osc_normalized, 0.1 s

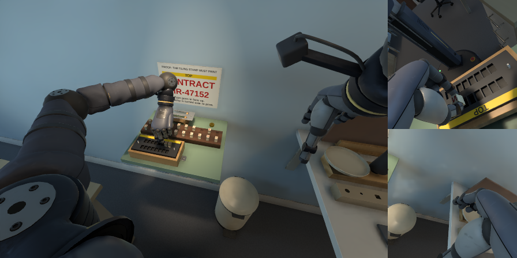R 423 -38 1129, 0 0 -100, 100 0 0, 96, tips 15 -12 123, 21 106 124, 4 106 125, -13 107 122, -28 104 102. L 426 383 887, 0 0 -100, 94 34 0, 3, tips 16 -34 125, 16 -59 126, 7 -44 67, -10 -41 60, -21 -41 54. Camera 120 43 1353, 62 38 -69, 52 -85 0

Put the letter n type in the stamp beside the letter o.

[0.000, 0.000, 0.000, 0.000, 0.000, 0.000, -1.00, 0.000, 0.000, 0.000, 0.000, 0.000, 0.000, 0.000, 0.000, 0.000, 0.000, 0.000, 0.000, 0.000, 0.000, 0.000, -0.001, 0.000, -0.009, 0.000, 0.008, -0.005, 1.00, 0.000, 0.000, 0.000, 0.000, 0.000, 0.000, 0.000, 0.000, 0.000, 0.000, 0.000, 0.000, 0.000, 0.000, 0.000]
